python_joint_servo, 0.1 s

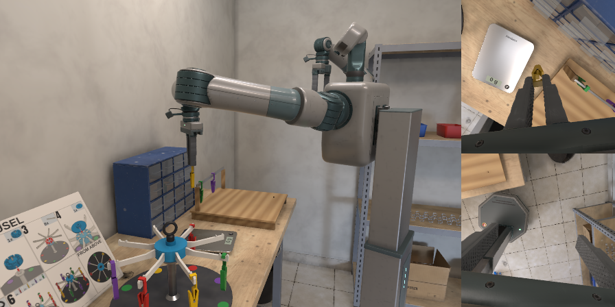R joints 134 68 -84 126 -46 114 -110, 338 -354 548, 0 0 -100, 0 -100 0, 128. L joints 111 60 -111 110 99 -84 113, 555 370 294, 0 0 -100, 91 -40 0, 15. Torso joints 895. Base. Camera -336 1221 571, 62 -76 -19, -78 -63 0
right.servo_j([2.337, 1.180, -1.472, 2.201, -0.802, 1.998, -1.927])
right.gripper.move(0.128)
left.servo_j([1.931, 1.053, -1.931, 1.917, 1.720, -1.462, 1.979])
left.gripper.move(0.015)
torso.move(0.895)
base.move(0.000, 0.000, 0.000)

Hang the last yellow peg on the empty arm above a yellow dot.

right.servo_j([2.337, 1.179, -1.472, 2.201, -0.802, 1.998, -1.927])
left.servo_j([1.940, 1.183, -1.927, 1.917, 1.692, -1.515, 1.571])
left.gripper.move(0.000)
